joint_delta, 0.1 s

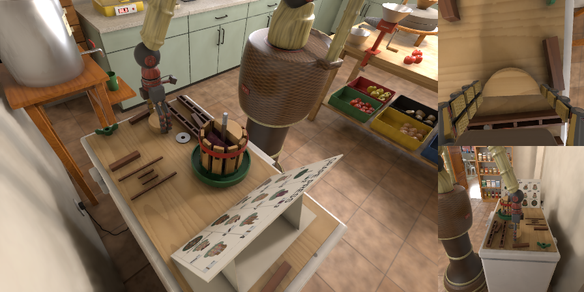R joints 2 34 42 79 0 25 -12, 603 -21 45, 0 0 -100, 16 -99 0, 116. Torso joints 402. Base. Camera 746 709 674, -35 -58 -73, -88 46 6

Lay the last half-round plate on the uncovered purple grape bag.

R495481498512501509504487 B500500500
